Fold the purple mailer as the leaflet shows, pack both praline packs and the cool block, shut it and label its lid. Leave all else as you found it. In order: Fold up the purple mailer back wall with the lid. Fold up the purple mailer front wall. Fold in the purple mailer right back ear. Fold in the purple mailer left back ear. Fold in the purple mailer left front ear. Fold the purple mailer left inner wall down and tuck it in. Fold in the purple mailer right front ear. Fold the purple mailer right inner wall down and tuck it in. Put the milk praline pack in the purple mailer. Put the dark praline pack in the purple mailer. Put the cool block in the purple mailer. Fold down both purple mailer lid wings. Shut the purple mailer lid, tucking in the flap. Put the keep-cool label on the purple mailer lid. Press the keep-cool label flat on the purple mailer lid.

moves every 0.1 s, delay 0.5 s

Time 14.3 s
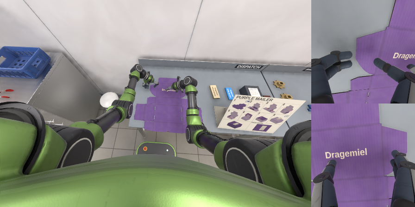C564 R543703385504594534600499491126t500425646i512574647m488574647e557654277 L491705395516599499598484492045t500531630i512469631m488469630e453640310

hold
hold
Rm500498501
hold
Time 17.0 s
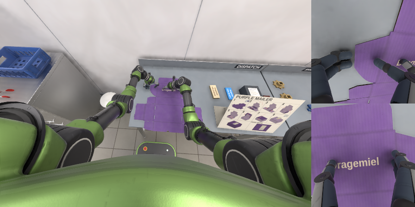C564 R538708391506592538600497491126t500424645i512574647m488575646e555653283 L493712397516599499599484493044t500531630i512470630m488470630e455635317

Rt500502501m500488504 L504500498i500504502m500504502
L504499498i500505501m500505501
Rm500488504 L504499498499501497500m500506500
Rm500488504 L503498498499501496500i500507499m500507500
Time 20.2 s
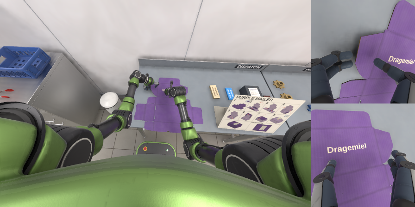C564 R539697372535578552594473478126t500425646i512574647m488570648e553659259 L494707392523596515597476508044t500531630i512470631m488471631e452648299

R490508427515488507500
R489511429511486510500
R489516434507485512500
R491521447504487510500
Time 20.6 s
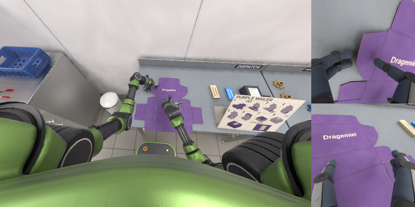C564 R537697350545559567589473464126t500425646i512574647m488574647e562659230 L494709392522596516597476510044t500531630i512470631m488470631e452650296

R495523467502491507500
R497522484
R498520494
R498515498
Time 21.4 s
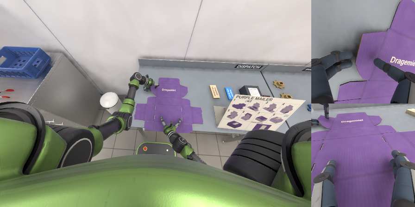C564 R531707317520549585598494481126t500425646i512574647m488574647e590645206 L493709392522596516597476510044t500531630i512470631m488470631e451649297

Rt500497499m500496501
hold
Rt500496499m500495502
Rt500496498
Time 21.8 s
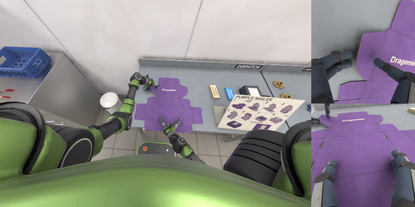C564 R530708317518548586598494482126t500427646i512574647m488576646e589645208 L494709392522596516597476510044t500531630i512470631m488470631e452649297

Rm500494502
Rt500495497 L499499499
Rm500494502
Rm500493503 L498499499
Rt500495498
Rm500493503
Rt500495498m500493503
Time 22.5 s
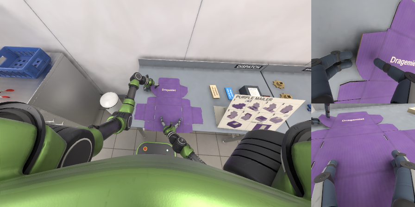C564 R530708317519548585598494482126t500426646i512574647m488576645e589645207 L494709392522596516597476510044t500531630i512470631m488470631e452649297

Rm500492503
Rt500495498 L501500498t500496500i500504500m500504500
L509502493t500495500i500505500m500505500
L517504489t500495500i500505500m500505500
Rt500494498m500492503 L520504489t500495500i500505500m500505500
L517502493t500495500i500505500m500505500
Rm500491503 L510501496502502499500t500495500i500505500m500505500
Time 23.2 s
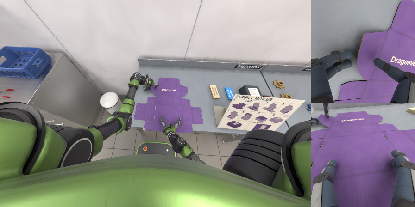C564 R530708317519549585598494481126t500426646i512574647m488575646e589645208 L493709392522596516597476510044t500531630i512470631m488470631e451650297

R500507499 L505500497503504498500t500495500i500505500m500505500
L500499497505505498500t500495500i500505500m500505500
Rt500496497 L498498497505506497500t500495500i500501500m500505500
L497497498505506497500t500495500m500505500
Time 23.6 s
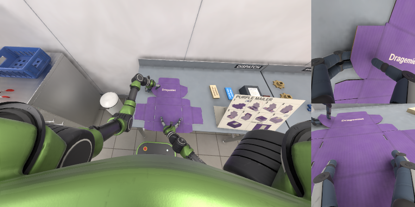C564 R530708317519549585598494481126t500425646i512574647m488575646e589645208 L497710390522596516597476510034t500526630i512475631m488475631e453650295

Rt500497497m500491503 L497496498505506497500t500495500m500505500
Rt500497498 L497496499505506497500t500495500m500501500
L497496499505506497500t500495500
Rm500490503 L498496499504506497500t500495500
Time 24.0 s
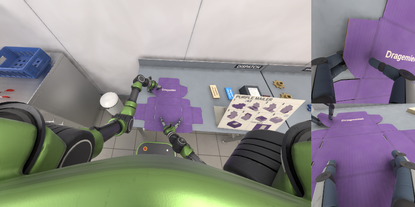C564 R530708317519549585598494481126t500424646i512574647m488575646e589645208 L500710389524595518597475506023t500520630i512480631m488480631e453651294

Rt500498500 L498496499504506498500t500495500m500499499
L498496499504506498500t500495500
Rm500490504 L498497499504506498500t500499499i500502499m500502499
Rt500499500 L498497499504506498500t500497497i500505498m500506498
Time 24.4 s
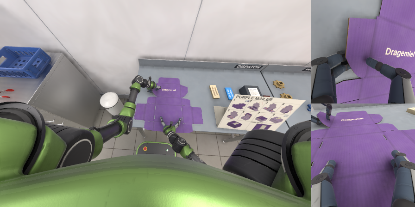C564 R530708317520549585598494481126t500424644i512574647m488575646e589645208 L499709388528593522596472498014t500514630i512480631m488485631e452652292

Rm500489504 L499497499504505498500t500493493i500509496m500509496
L500497499503504498500t500490492i500511495m500510495
L500497499502502498500
L497493496503503495500t500491495m500507497
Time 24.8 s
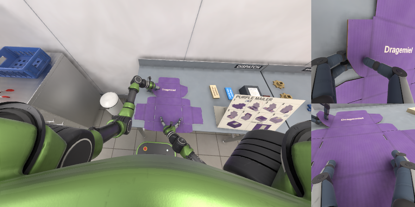C564 R530708317519549585598494481126t500424645i512574647m488575646e589645208 L499708388532592524595469490009t500508630i512479631m488483631e451652292

Rt500500499m500489504 L495488494505504490500i500507497
Rm500489504 L494484491506506487500t500491495
Rt500501500 L494481490507506485500t500491494i500507497m500507497
L494480490507506484500t500491494i500507497
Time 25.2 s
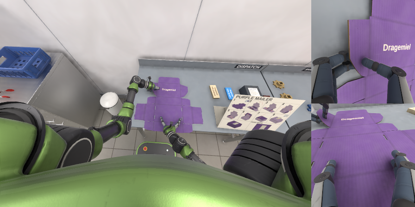C564 R530708317519549585598494481126t500424645i512574647m488575646e589645208 L499707388536590526593468483002t500505626i512484629m488489629e450652292

Rt500502501 L494480490507507485500t500491494m500508496
L495481488508509491500
L496481487508511498500
Rt500503502 L498482485508513504500t500491494i500506498m500509494
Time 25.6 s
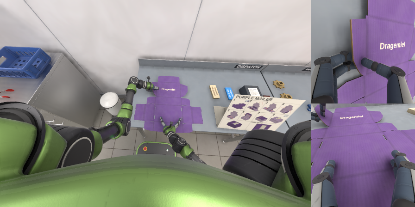C564 R530708317519549585598494482126t500423644i512574647m488574647e590645208 L498704386545585528589460478000t500504627i512486629m488490629e449653290

L498482484508513507500
Rt500504502m500489503 L498482483508514507500
L498482482509513507500
L498481478510510505500
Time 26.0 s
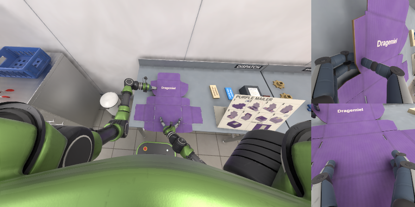C564 R530708317518549585598494482126t500423644i512574647m488574647e590645208 L497698383560574531580449468000t500503627i512487628m488490630e446654287

Rt500505502 L497481474511506503500i500507499m500511493
L497481470511502500500
L497482468512501500500
Rt500506502 L497486470513503502500
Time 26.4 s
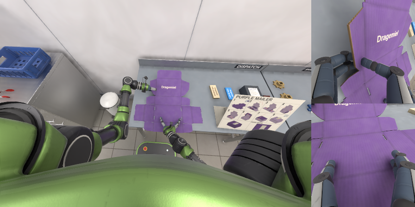C564 R530708317518548586598494483126t500423645i512574647m488574647e590645207 L497692379560574529577457452000t500503627i512486628m488490630e446655285

L497491473514506506500
Rt500506503 L498495482510506506500i500505499m500513491
Rm500488504
Rt500507503 L499500496
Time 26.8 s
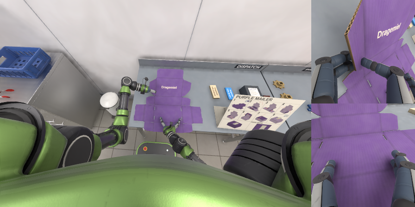C564 R530708317518548586598494483126t500423645i512574647m488574646e590645207 L496686371559573533574467441000t500503626i512487629m488489631e446657277

hold
Rm500489504
Rt500507503
L499500496502502502500
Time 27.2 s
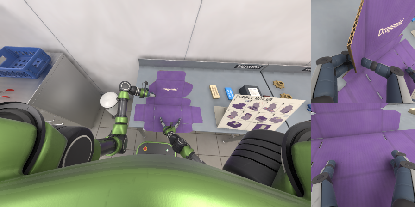C564 R530708317518548586598494483126t500423645i512574647m488574646e590645208 L496682363558570542572479434000t500503626i512488629m488489631e446659267

Rt500508503m500490504 L498499489508504505500t500492495i500505499m500513490
L498498482512507508500
L497497478515509510500
Rm500490503 L498499474517508509500
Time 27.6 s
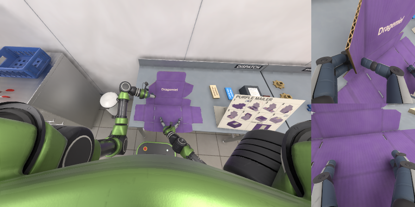C564 R530708317518549586598494483126t500424645i512574647m488573647e590645208 L496682362558570542571481432000t500502626i512488629m488489631e446659266

L497502469520505505500
Rt500508503 L497506464523502502500
L497508461524501500500
L497512461524500499500t500493496m500513489
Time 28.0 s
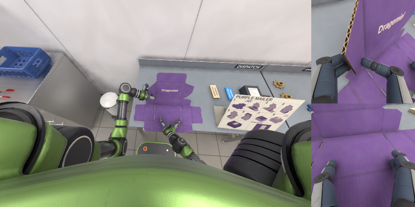C564 R530708317518549585598494483126t500424645i512574647m488573647e590645208 L495681359557569545568491428000t500502626i512487629m488489631e446660263

Rm500491503 L496517463524500498500
L496522465524500498500
L496524466524499498500
L496526470
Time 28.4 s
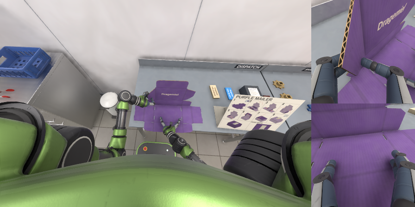C564 R530708317518549585598494483126t500424645i512574647m488573647e590645208 L495681350556560557564512424000t500502626i512487630m488489631e445660250

Rt500508503m500491502 L496527475501499501500i500503499m500515488
L496526481487499502500
Rm500492502 L497526485478499502500
L497527487475499502500
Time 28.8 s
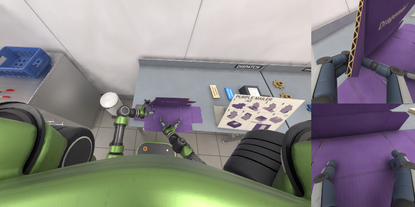C563 R530708317518548586598494483126t500425645i512574647m488573647e590645209 L494685339558540571564531430000t500502626i512488629m488488631e443657228

L497527488474500502500t500491495i500501501m500518487
L497524491477500501500
Rt500508503
Rm500493503 L498513498490500500500t500489493i500501500m500517489
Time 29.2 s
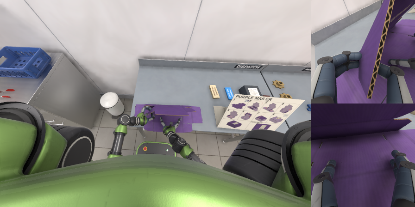C563 R530708318518548586598494483126t500425645i512574647m488573647e590645209 L493692330557539572564534431000t500504627i512489629m488486631e442653218

L500509499i500506497
L500505500i500512495m500507496
R504507501 Lt500492495m500505501
L501497506500501500500
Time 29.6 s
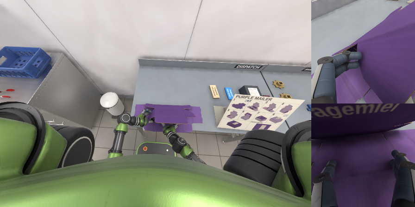C563 R530708317518548586598494483126t500425645i512574647m488573646e590645209 L492698326556556562564518426001t500505629i512488630m488485630e442654220

L501484515503501499500
L502470525507501499500
Rt500507503 L503461531510500499500t500491494i500513494m500505498
L504462536
L504468539500500500500t500490493i500511496m500506498
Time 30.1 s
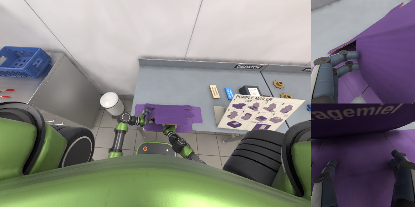C563 R530708317518548586598494483126t500425646i512574647m488574647e590645208 L492700325555558559565515425000t500502627i512483632m488495626e443654221

L504473543494500500500
L504476544490500500500i500511495
Rt500506502m500493503 L504481543489499498500t500490493i500513494
L504488540489497494500i500513493m500506498
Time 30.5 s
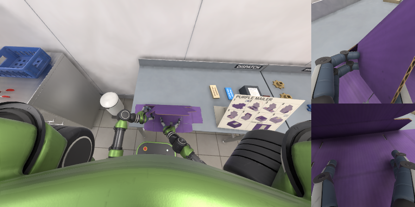C563 R530708317518548586598494483126t500426646i512574647m488574647e590645208 L493692331556554563564519426000t500501628i512485631m488496627e443655224

L504494537490495491500
Rt500504502 L503498535491494488500i500513492
L503499533492493487500m500506498
Rt500503501m500491503 L503500533492493487500
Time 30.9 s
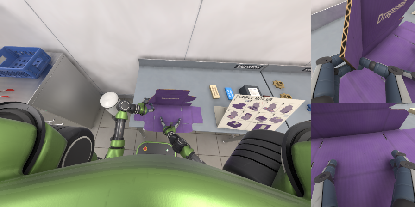C563 R530708317518549586598494483126t500426646i512574647m488574647e590645208 L494683343556556561564517425000t500500627i512485633m488496627e444659237

L502499527493493489500
L501499518
Rt500502501
Li500514491
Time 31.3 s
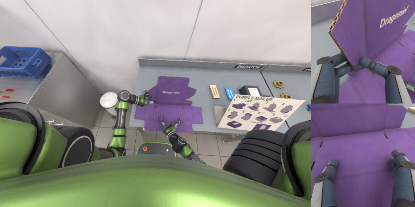C564 R530707317519549585598495481126t500427646i512574647m488575647e590645208 L495681355558559556568502427000t500499627i512485634m488496627e446660252

Rt500502501
hold
Rt500502500 Lt500492495i500511494m500505499
Lt500497498i500504498m500502500
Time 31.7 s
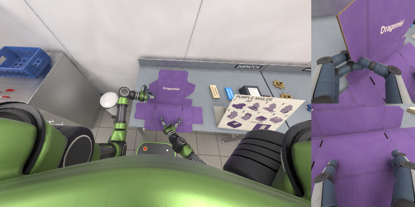C564 R530707318520549585598495480126t500426646i512574647m488575647e590646208 L496681364561556555573487433000t500499627i512485634m488496627e446660259

Rt500501500m500491502 Lt500501500i500499500m500499500
Lt500502500i500498499m500498500
Lt500503500i500497499m500496500
Lt500504500i500497498m500496500
Lt500514501i500493496m500488502
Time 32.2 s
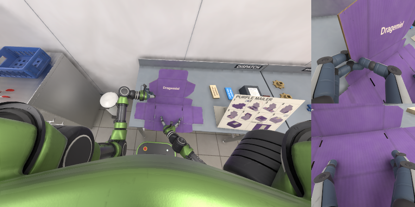C563 R530707318520549585598495480126t500426646i512574647m488574647e589646208 L496681365561556555573486433000t500499627i512485635m488496627e446660260

Rt500501501 Lt500515501i500495494m500489503
Rm500492504 Lt500513501i500497494m500489504
Lt500507501i500501495m500491505
Li500504496m500490505
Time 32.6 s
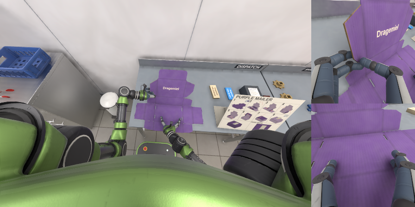C564 R530708318520549585598494481126t500426646i512574647m488574646e589646208 L496681365561556556573487433000t500502628i512480636m488494627e446660260

Rt500499500m500492503 Li500506496m500489505
Rt500499500 L499499499i500508495m500489505
L494494494i500510496m500488506
L487488488i500511495m500487506
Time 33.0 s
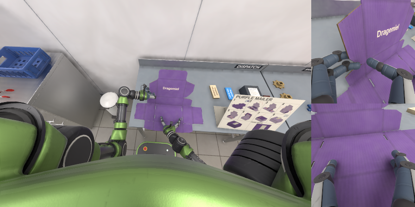C564 R530708318520549585598494481126t500426646i512574647m488574646e589646208 L496681365561556556573487433020t500517629i512471632m488488627e446660260

Rt500500499 L481482484i500512495m500486506
R501506497t500500499 L479481483i500512495m500485506
R502496497m500495502 L484485487i500513495m500484507
R503484498t500503501m500496501 L488492495501499502500t500506500i500506496m500477506
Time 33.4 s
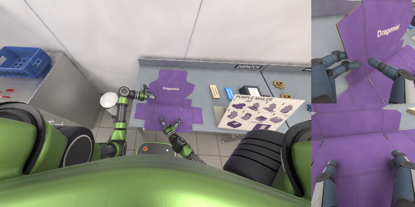C564 R530708318520549585598494480126t500426646i512574647m488573647e589646208 L495681364561556556573486433023t500519629i512471631m488486628e446660260

R503466500m500499500 L485503506503496509500t500513500i500498501m500467504
R500450500m500503499 L478513516504492516500i500496502m500467503
R498444492499500499500m500506498 L471518522506488522500i500490505m500494498
R496447484498499498500t500499500m500506498 L466517524507487525500i500493502m500509498
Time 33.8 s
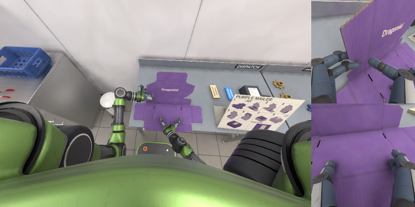C564 R530707317519548586598494482126t500422644i512574647m488570648e590645208 L490676360562556556573486433022t500519629i512474631m488486628e445660256

R497458480499500498500 L463513524508486526500i500497498m500513498
R500474485502501497500 L460509524508486526500i500501497
R503499501503503496500 L459505524508486526500m500504499
R505521519504504494500t500501500 L460501522508487524500
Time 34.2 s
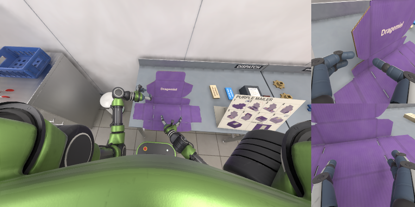C564 R531697317520550584598493481126t500425645i512574647m488569649e591643205 L485677362553560560577496437048t500530629i512473632m488456633e445660254

R509535533503505493500 L470498515507491517500
R511537537503505494500
R509527528502504496500 L493499502502498504500
R506515515
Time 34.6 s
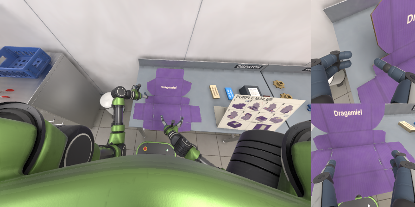C564 R530684312521550584598491481126t500424645i512574647m488573647e601639208 L472682370524565572583524450046t500532629i512469631m488468631e445660255

hold
hold
hold
hold
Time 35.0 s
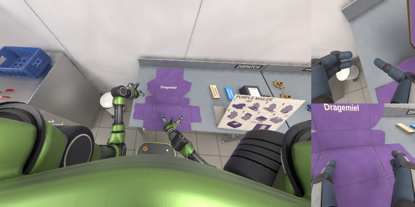C564 R533694321529545585596485476126t500425645i512574647m488573647e591644207 L463682375506563578582542460045t500532629i512470630m488469631e445660255

hold
hold
R499499499 L500500499
R499499498
